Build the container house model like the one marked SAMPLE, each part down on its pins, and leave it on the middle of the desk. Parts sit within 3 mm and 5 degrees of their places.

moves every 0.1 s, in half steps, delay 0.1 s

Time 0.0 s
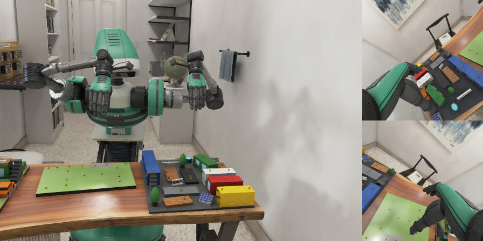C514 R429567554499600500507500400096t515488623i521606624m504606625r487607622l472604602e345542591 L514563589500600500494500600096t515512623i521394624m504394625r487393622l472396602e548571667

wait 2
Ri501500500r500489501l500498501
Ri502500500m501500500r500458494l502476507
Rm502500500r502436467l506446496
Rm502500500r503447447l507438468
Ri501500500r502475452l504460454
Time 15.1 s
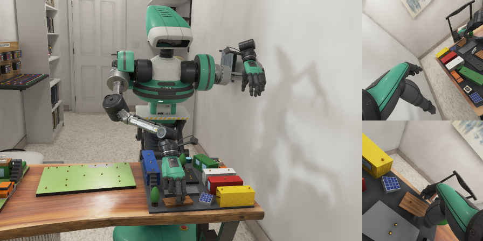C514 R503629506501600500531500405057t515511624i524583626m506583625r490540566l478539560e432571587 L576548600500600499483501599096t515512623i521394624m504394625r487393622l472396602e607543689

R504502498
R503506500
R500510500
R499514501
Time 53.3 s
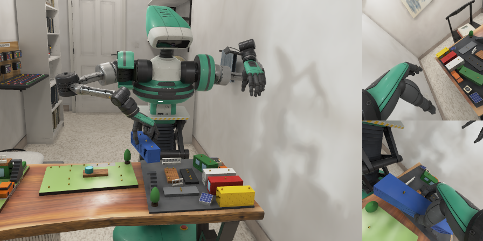C514 R466600565500600499590500544046t516516624i524577625m506577625r491541558l479540552e377551600 L576548600500600499483500599096t515512623i521394624m504394625r487393622l472396602e607543689

R458496472501460501500
R459500473500460500500
R458502472500460500500r500501499l500501499
R459504470500460500500
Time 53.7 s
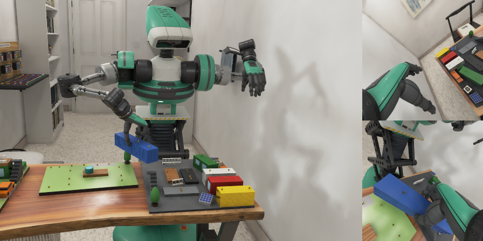C514 R457600559501600500573500568046t516516624i524577625m506577625r490541557l478541552e380551597 L576548600500600499483501599096t515512623i521394624m504394625r487393622l472396602e607543689

R459506470499460501500e523494481
R458506472499462501500e523492481
R459504473499462501500
R459506473500460500500
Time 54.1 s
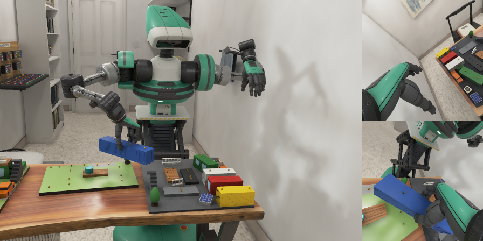C514 R448602553500600500551500586046t516516624i524577625m506577625r490542556l478542551e385551593 L576548600500600499483501599096t515512623i521394624m504394625r487393622l472396602e607543689

R459510473500460500500
R458516472500460503500
R458518472500460503500e526494484
R459520473499460501500e523484484
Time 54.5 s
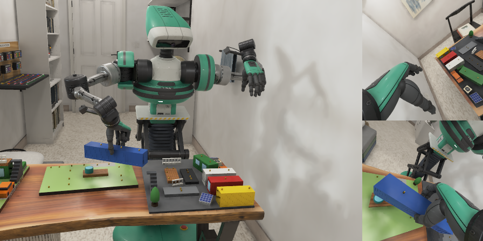C514 R439605547500600500525500597046t516516624i524577625m506577625r490542556l478542551e390551590 L576548600500600499483500599096t515512623i521394624m504394625r487393622l472396602e607543689

R458520472499460501500e523482484
R459520473499462501500e524488486
R461520474500462500500e522490488
R464518474500464500500e519490491
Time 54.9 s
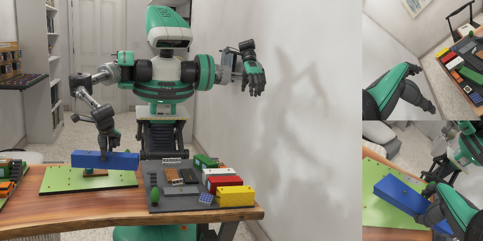C514 R431610541500600500497500600046t516516624i524577625m506577625r490542556l478542551e395549587 L576548600500600499483501599096t515512623i521394624m504394625r487393622l472396602e607543689

R468518478499468501500e517496491
R475520482499476501500e513502495
R481530488499482501500e511508497
R487534493500488500500t500523495r500501500
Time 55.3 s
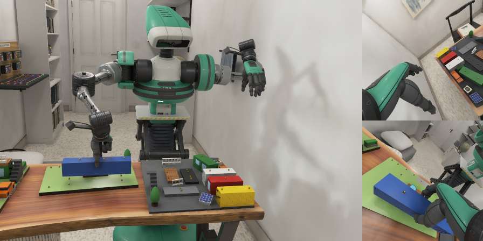C514 R424615537499600499476500597046t516516624i524577625m506577625r490542556l478542551e399548585 L576548600500600499483500599096t515512623i521394624m504394625r487393622l472396602e607543689

R494526497
R499514499
hold
R500498500499500501500
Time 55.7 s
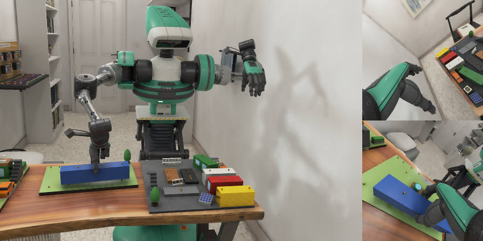C514 R423620536500600500472500596045t515516624i524577625m506577625r490543556l478542551e400550585 L576548600500600499483500599096t515512623i521394624m504394625r487393622l472396602e607543689

R501496501
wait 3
R499496501
hold
Rt502524495i499488498
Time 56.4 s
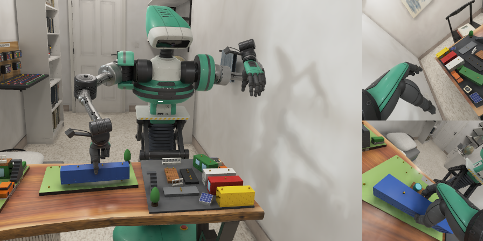C514 R423620536499600499472501596045t515516624i524577625m506577625r490543556l478542551e400550585 L576548600500600499483500599096t515512623i521394624m504394625r487393622l472396602e607543689

hold
R500498500
R499504501499500499500
R499508501
R497506503499502499500
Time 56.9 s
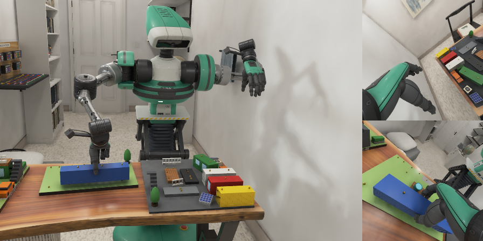C514 R423621536499600499472501596045t515516624i524577625m506577625r490543556l478542551e400550585 L576548600500600499483500599096t515512623i521394624m504394625r487393622l472396602e607543689

R500502500
R501502501
R501504501
R499506501
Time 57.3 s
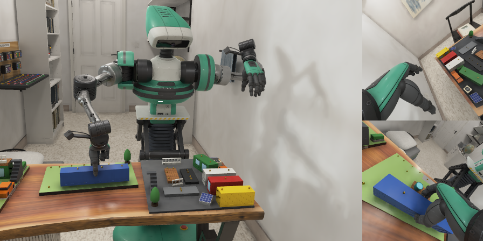C514 R423622536500600498473502596045t515516624i524577625m506577625r490543556l478542551e400551585 L576548600500600499483500599096t515512623i521394624m504394625r487393622l472396602e607543689

R500506500
R500504500
R499504501
hold
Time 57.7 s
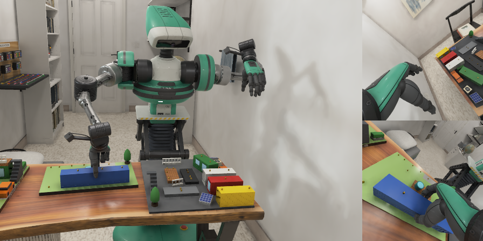C514 R423624536500600498473502596045t515516624i524577625m506577625r490543556l478542551e400552585 L576548600500600499483500599096t515512623i521394624m504394625r487393622l472396602e607543689

hold
hold
R500498500t503524495
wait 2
R500500500t502516497i500492499m500492498
Rt500504500i500498500m500498500
R499498501t500499500i500501500m500501500
Rt500499500i500502500m500502500
R500498500t500499500i500502500m500502500
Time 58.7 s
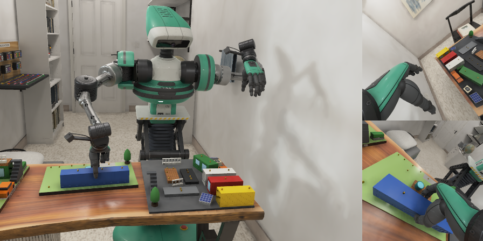C514 R423624536500600498473502596048t515515624i524577625m506578625r490543556l478542551e400552585 L576548600500600499483501599096t515512623i521394624m504394625r487393622l472396602e607543689

R500496500t500498500i500503500m500503500
R500482500t500495500i500504500m500504500r500499502l500499501
R501468501t500497500r500497503l501498505
R510454504500502500500r500498506l500498503
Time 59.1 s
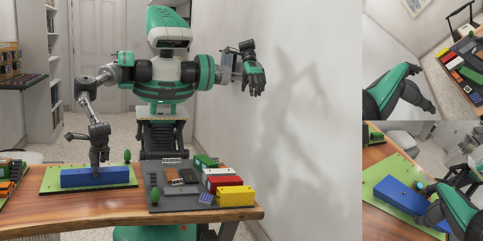C514 R423623536500600498473502596054t515512624i524581625m506581625r490543556l478542551e400552585 L576548600500600499483500599096t515512623i521394624m504394625r487393622l472396602e607543689

R522448509500506500500i500501500m500501500r500499504l501498506
R546458518500516500500r500500503e496482499
R570476530500524500500r500500502l501499504
R592486536500532500500r500500502l500500502
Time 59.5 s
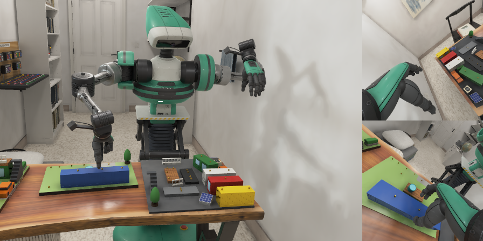C514 R427614538500600498478502598058t515510624i524583625m506583625r490540562l479539557e398548586 L576548600500600499483501599096t515512623i521394624m504394625r487393622l472396602e607543689

R602490540501536499500r500500502
R606492542501538499500r500500502l500500501
R606494544501538499500r500500502e517504494
R608494546501538499500
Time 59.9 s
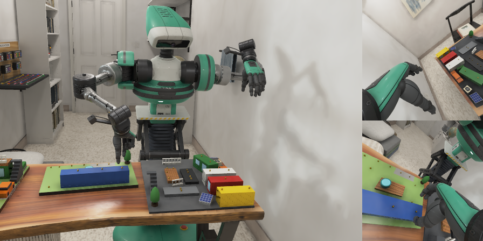C514 R448611546499600498502502600058t515510624i524583625m506583625r490540564l479539559e400550585 L576548600500600499483500599096t515512623i521394624m504394625r487393622l472396602e607543689

R609494544501538499500
R609498544501538499500
R608500543500538500500
R609502544500536500500e528508493
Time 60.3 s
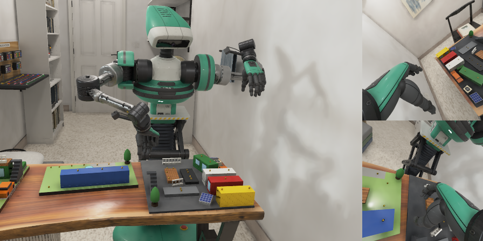C514 R470610556499600499529501596058t515510624i524583625m506583625r490540565l479539559e404551584 L576548600500600499483500599096t515512623i521394624m504394625r487393622l472396602e607543689

R609502544500536497500e531504493
R608504543500538497500e532508495
R608504543500538497500e537510496
R609508544500538500500e541510494
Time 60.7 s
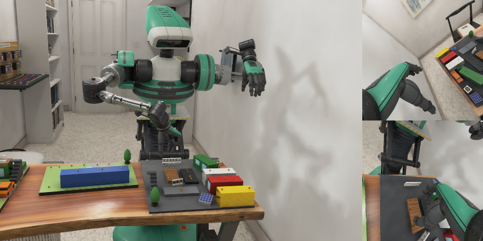C514 R493610565499600500553501585058t515510624i524583625m506583625r490540566l479539559e411553582 L576548600500600499483501599096t515512623i521394624m504394625r487393622l472396602e607543689

R608508543500538500500e546508494
R606510542499538499500e549508497
R602508540500536497500e551504498
R590510538500532497500
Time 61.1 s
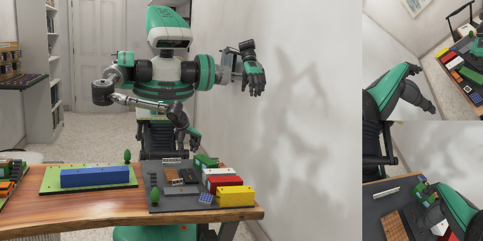C514 R515612574498600501574501567058t515510624i524583625m506583625r490540566l479539559e421555581 L576548600500600499483501599096t515512623i521394624m504394625r487393622l472396602e607543689

R578514531499528499500
R557524521499520499500
R537532513499512499500
R519532506499506499500
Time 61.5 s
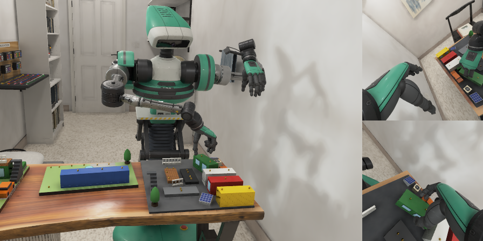C514 R531615581499600502586500551058t515510624i524583625m506583625r490540566l479539559e431556581 L576548600500600499483501599096t515512623i521394624m504394625r487393622l472396602e607543689

R507524504499504499500
hold
R500504500
hold
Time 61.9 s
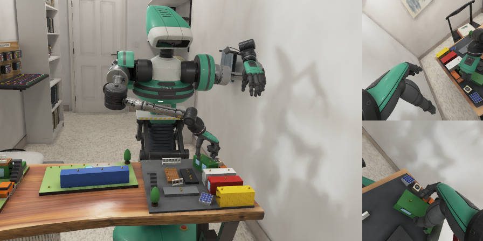C514 R533620582499600501587500549058t515510624i524583625m506583625r490540566l479539559e433558582 L576548600500600499483501599096t515512623i521394624m504394625r487393622l472396602e607543689

hold
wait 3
R500508503499500499500
R500516503
R500520503497500500500
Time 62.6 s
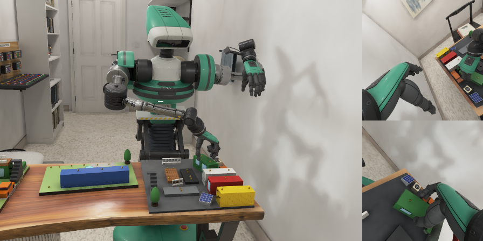C514 R534621582500600501587500549058t515510624i524583625m506583625r490540566l479539559e433559582 L576548600500600499483501599096t515512623i521394624m504394625r487393622l472396602e607543689

R500518500
R500516500
R500512500
hold
